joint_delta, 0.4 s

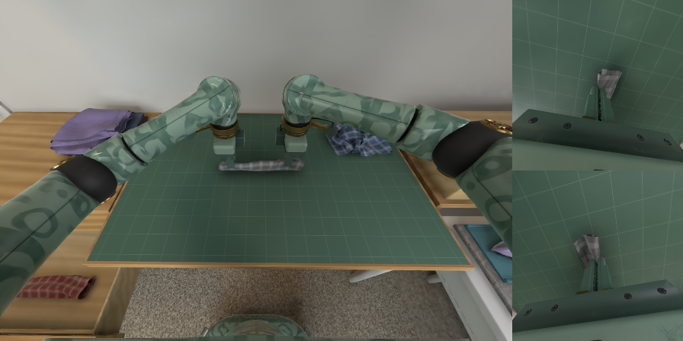R joints 89 22 -83 84 113 -110 7, 549 -94 859, 1 0 -100, -100 1 -1, 4. L joints 75 16 -63 84 110 -132 16, 542 75 857, 0 0 -100, 100 0 0, 2. Torso joints 254. Base. Head 0 52. Camera 178 0 1282, 62 0 -78, 0 -100 0

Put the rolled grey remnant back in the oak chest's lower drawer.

R485498500493480512490497 L486500501500480511489498 E500500
